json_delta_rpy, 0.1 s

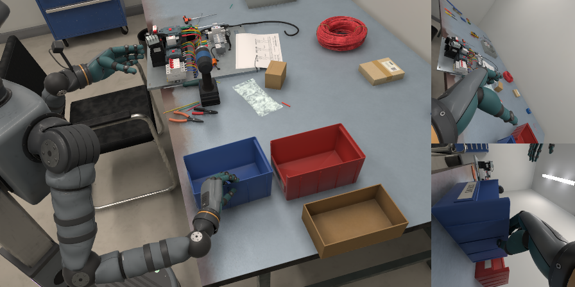R 317 -378 108, 83 -24 -50, 50 72 47, 3, tips 14 35 124, 23 51 124, 3 56 126, -14 55 123, -28 52 109. L 421 -32 378, 51 -85 -12, -86 -51 3, 96, tips 15 12 123, 21 -106 124, 4 -106 125, -13 -107 122, -28 -104 102. Camera -152 -715 906, 54 42 -73, 52 -85 -11

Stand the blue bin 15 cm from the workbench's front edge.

{"right": {"position": {"x": -3.5, "y": 0.6, "z": 11.5}, "grip": 0.09, "thumb": {"thumb_x": 0.0, "thumb_y": -2.4, "thumb_z": 0.0}, "index": {"index_x": 1.0, "index_y": 4.6, "index_z": 0.7}, "middle": {"middle_x": -0.1, "middle_y": 2.8, "middle_z": 0.1}, "ring": {"ring_x": 0.0, "ring_y": 1.7, "ring_z": 0.1}, "little": {"little_x": 0.1, "little_y": 2.4, "little_z": 0.0}}}
